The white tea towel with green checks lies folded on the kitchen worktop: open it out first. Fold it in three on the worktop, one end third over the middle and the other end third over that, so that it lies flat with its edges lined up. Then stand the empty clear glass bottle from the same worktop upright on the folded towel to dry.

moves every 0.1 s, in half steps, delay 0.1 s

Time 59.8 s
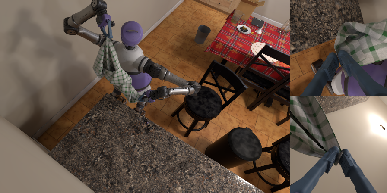C557 R465666454534537414558419488002e389699519 L517774419435575515439437549002e621760442

hold
hold
hold
hold
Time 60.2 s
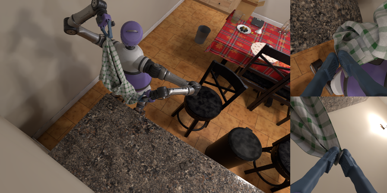C557 R465666455534537414558419489002e389699519 L517773419435574515440437549002e621760442

R499502497
hold
hold
hold
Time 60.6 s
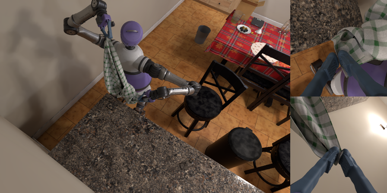C557 R465666454534537414558419488002e389699519 L517773419435575515440437549002e621760442

hold
hold
hold
hold
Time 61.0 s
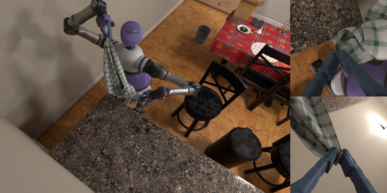C557 R465666454534537414558419488002e389699519 L517773419435575515440437549002e621760442

hold
hold
L500500500502500501500
hold
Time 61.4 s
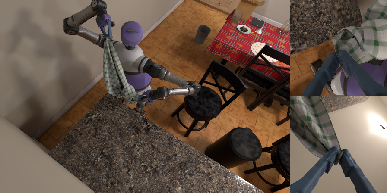C557 R465666454534537414558419488002e389699519 L517773419435574515440437549002e621760442

hold
hold
hold
hold
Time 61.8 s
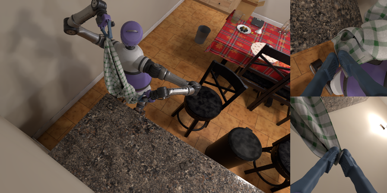C557 R465666454534537414558419488002e389699519 L517773419435574516440437549002e621760442

hold
hold
hold
hold
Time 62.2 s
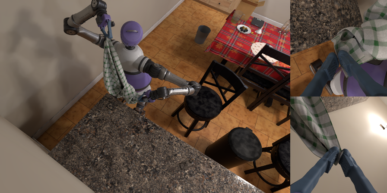C557 R465666454534537414558419488002e389699519 L517773419435574516440437549002e621760442

hold
hold
hold
hold
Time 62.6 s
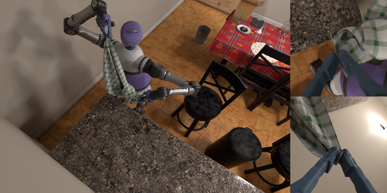C557 R465666454534537414558419488002e389699519 L517773419435574516440437549002e621760442

hold
hold
hold
hold
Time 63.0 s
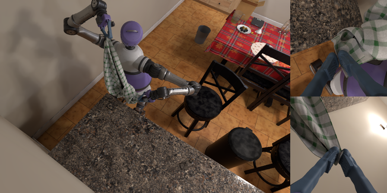C557 R465666454534537414558419488002e389699519 L517773419435574516440437549002e621760442

hold
hold
hold
hold
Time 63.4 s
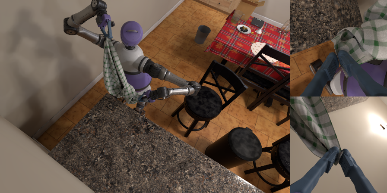C557 R465666454534537414558419488002e389699519 L517773419435574516440437549002e621760442

hold
hold
hold
hold
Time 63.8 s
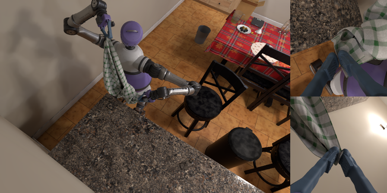C557 R465666454534537414558419488002e389699519 L517773419435574516440437549002e621760442

hold
hold
hold
hold
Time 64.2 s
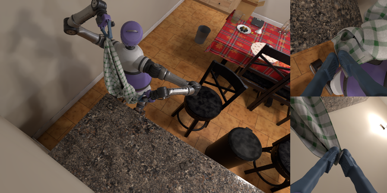C557 R465666454534537414558419488002e389699519 L517773419435574516440437549002e621760442

R501510503501502503500 L530474483491496500500
R501524503e491502509 L564444461481494503500
R503538503501502503500 L599410439471490502500
R502550505503502503500 L624386424464486502500e507522519
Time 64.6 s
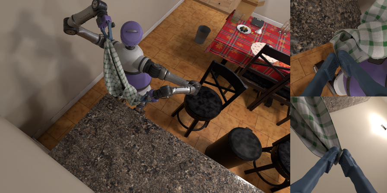C557 R465669454533538414559420488002e388700520 L524767415434574509439440552002e623761446

R503554503505502504500 L632370421460484502500
R504556502504502506500 L628360426460484502500
R504558502504502506500 L613344434457484503500
R505556502505502504500 L590336446457484503500
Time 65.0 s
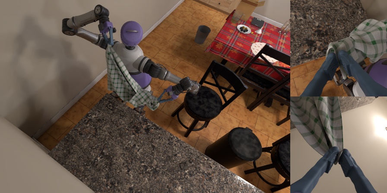C557 R466682455530541414562423485002e384703520 L555736397433571477433457561002e622760443

R504542500505502504500 L555370465469486501500
R503526499 L528414482480490500500
R502520501 L516432489484494502500
R502518501502500501500 L513434490484494502500
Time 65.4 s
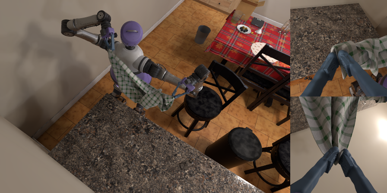C557 R467691455528544415564425482002e383705520 L566710390435563457429469563002e615751432

R502518501 L513436490485494500500e475462473
R503518499501502503500 L513436490487494501500e483458488
R504522500501502503500 L515422491484494502500e485446495
R506528501503502503500 L519404491479492502500e479432497
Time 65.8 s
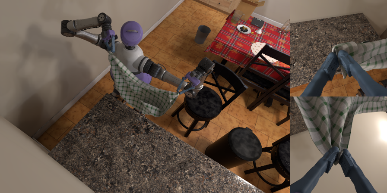C557 R467694455527545415564426481002e383705519 L568698388436558449427474563002e611744428

R504530500 L519394491478490501500e474426499
R503528499502500501500 L517400492478492501500e473432501
R502518501502500501500 L509440495486494502500e487460505
L503482497e498490504
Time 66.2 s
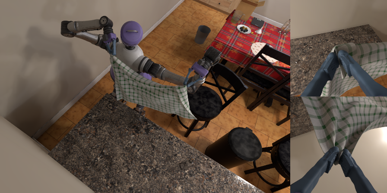C557 R468700455526546415565427480002e382706519 L573676386439549438424483562002e606729428

Le502502501
hold
hold
hold
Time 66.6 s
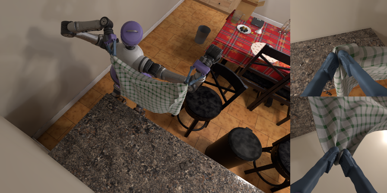C557 R469701455525547415566427479002e382706519 L573674386439547436423484561002e606727428

L500500500498500499500
hold
hold
hold
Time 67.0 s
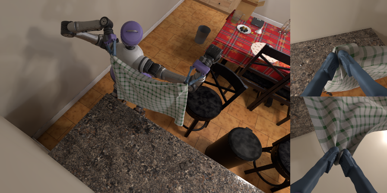C557 R469701455525547415566427480002e382706519 L573674386440547436423485561002e606728428

hold
hold
hold
hold
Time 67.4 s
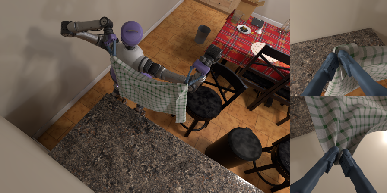C557 R469701455525547415566427480002e382706519 L573674386440547436423485561002e606728428

hold
hold
hold
hold
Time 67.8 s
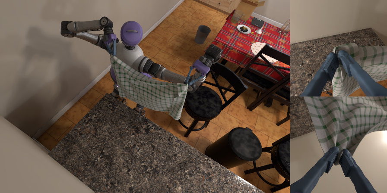C557 R469701455525547415566427480002e382706519 L573674386440547436423485561002e606728428

hold
hold
hold
hold
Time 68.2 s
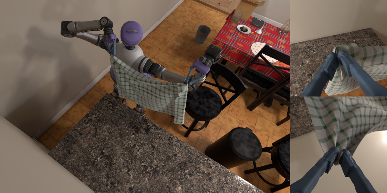C557 R469701455525547415566427480002e382706519 L573674386440547436423485561002e606728428

hold
hold
hold
hold
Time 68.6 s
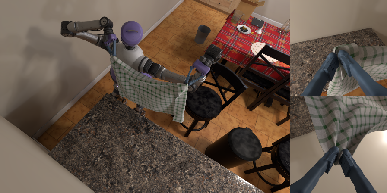C557 R469701455525547415566427480002e382706519 L573674386440547436423485561002e606728428

hold
hold
hold
hold
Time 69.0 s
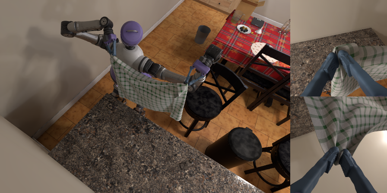C557 R469701455525547415566427480002e382706519 L573674386440547436423485561002e606728428

hold
hold
hold
hold
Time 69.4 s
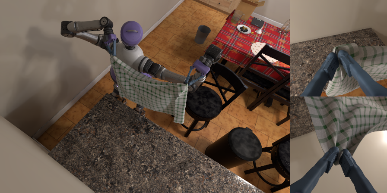C557 R469701455525547415566427480002e382706519 L573674386440547436423485561002e606728428

hold
hold
hold
hold
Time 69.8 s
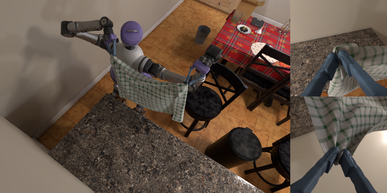C557 R469701455525547415566427480002e382706519 L573674386440547436423485561002e606728428

hold
hold
hold
hold
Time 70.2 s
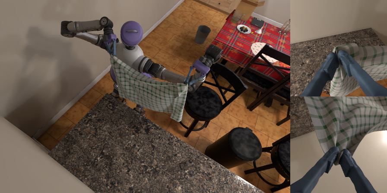C557 R469701455525547415566427480002e382706519 L573674386440547436423485561002e606728428

hold
hold
hold
hold
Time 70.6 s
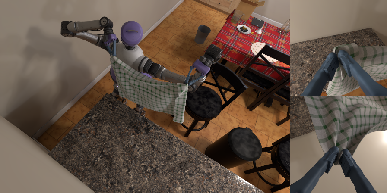C557 R469701455525547415566427480002e382706519 L573674386440547436423485561002e606728428

hold
hold
hold
hold
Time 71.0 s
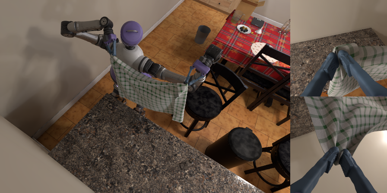C557 R469701455525547415566427480002e382706519 L573674386440547436423485561002e606728428

hold
hold
hold
hold
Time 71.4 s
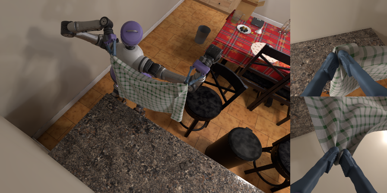C557 R469701455525547415566427480002e382706519 L573674386440547436423485561002e606728428

hold
hold
hold
hold
